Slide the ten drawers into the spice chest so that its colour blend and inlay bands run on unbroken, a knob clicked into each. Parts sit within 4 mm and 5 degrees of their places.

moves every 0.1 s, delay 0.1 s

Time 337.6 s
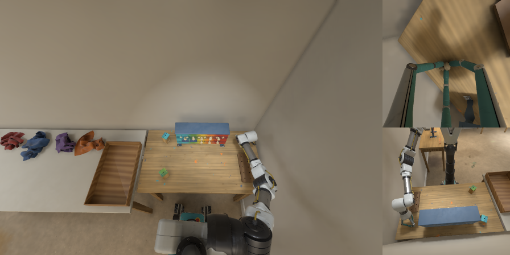C557 R607805415503592539410520461016t500487699i513507699m488507699e596716297

R499498499i493496497m505497498
Rt500503499
Rt500504499
Rm506499498
hold
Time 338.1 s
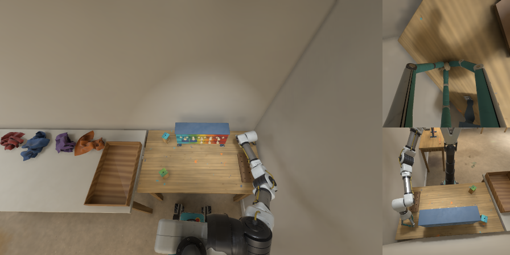C557 R607805415503592539410520461015t500487698i513507699m488506698e596716297

Ri492495497m506498498
Rt500504499
R499495498i491495497m506497498
R498491496m507497498
R496484491501501501500t500505499
R491478486501502503500i491494497
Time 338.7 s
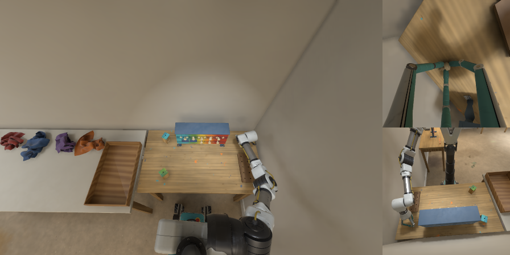C557 R607804415503592539410520461014t500487698i513507699m488506698e597715297

R481471477501504508500
R470466470501506512500i490494497m508497498
R456464462501509518500i490494496
R445463456500511522500t500506498
R437464453500511525500
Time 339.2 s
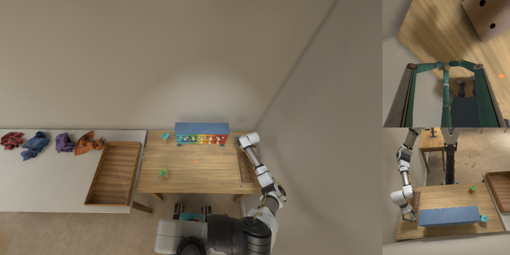C557 R597792405495591541406509468014t500487699i513507699m489506699e606717284

R434465452499511526500
R432467453498510526500
R433468454497509526500e503512463
R432471456495508525500
R433474457494507524500
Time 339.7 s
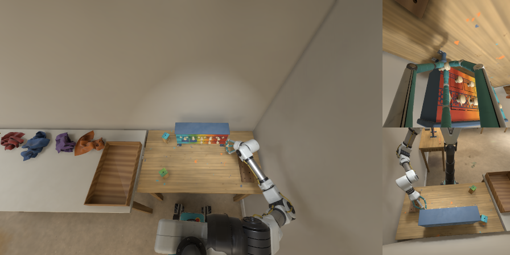C556 R568778386469585543405473485014t500487699i513507699m489506699e612721266

R432476460492506523500
R432479462491505522500
R432482464490504520500
R433485466488503519500e481517491
R432487468486503517500e477519497
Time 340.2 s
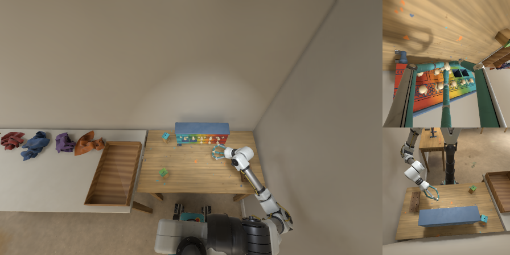C556 R538767369446575538418442498014t500487699i513507699m489506699e608728256

R432489471485502516500e474519503
R432493473483501514500e472518509
R432496475482500512500t500505499i489494496m509498497e469517513
R432499477480500511500e466516518
R431501479478499509500e463515522
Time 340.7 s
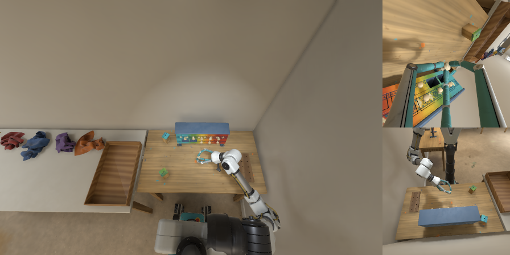C556 R508763356431568524434427516014t500487699i513507699m489506699e596736258

R431504481477499508500e460513526
R431506483476499506500e456511528
R431508485474499505500e453509530
R431510486473499503500e450506531
R431512487472498502500e448503532
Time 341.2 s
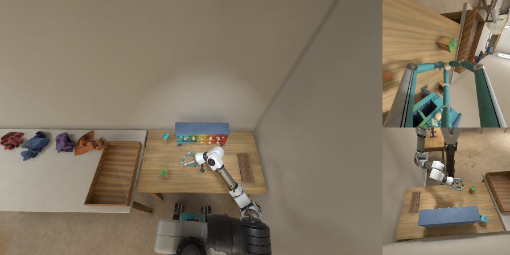C556 R478765347423564500442430541014t500487699i513507699m489507699e577742269

R432514487472498500500
R438516489474499499500
R446518491478499499500
R460519493483500499500
R473518495489500499500
